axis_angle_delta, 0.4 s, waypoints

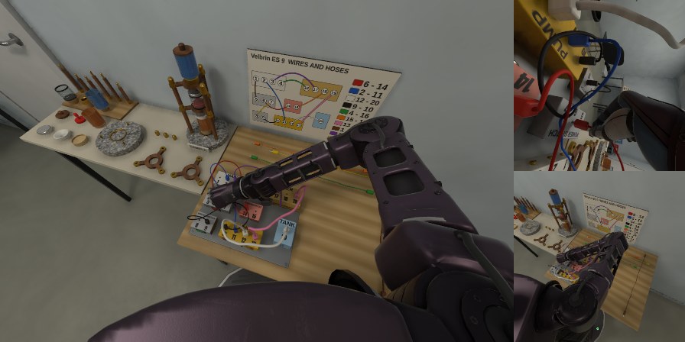R 396 101 86, 58 44 -68, -60 80 0, 0, tips 13 33 106, 14 46 106, 5 37 62, -9 33 55, -18 32 50. Base. Head -5 57. Camera 120 -8 645, 54 -4 -84, -8 -100 0

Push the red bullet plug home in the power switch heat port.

position: 0.1 0.0 -0.9; thumb: 0.2 2.4 -1.0; index: 0.4 -2.3 -1.0; middle: 0.0 0.0 -0.3; ring: 0.0 0.0 -0.2; little: 0.0 0.1 -0.2
base: 0.0 0.0 0.0
head: -0.1 0.0
